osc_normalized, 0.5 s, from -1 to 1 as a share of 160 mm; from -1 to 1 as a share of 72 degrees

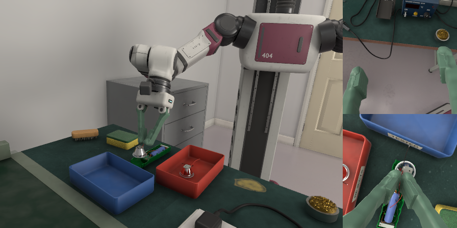R 531 -392 727, 40 -10 -91, -36 -93 -5, 0. L 532 227 875, 64 -32 -70, -21 -95 25, 100. Camera 1059 -255 966, -95 -14 -30, -16 99 5

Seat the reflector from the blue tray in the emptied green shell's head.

[0.015, 0.010, -0.062, 0.000, 0.000, 0.000, 0.99, 0.000, 0.000, 0.000, 0.000, 0.000, 0.000, -1.00]
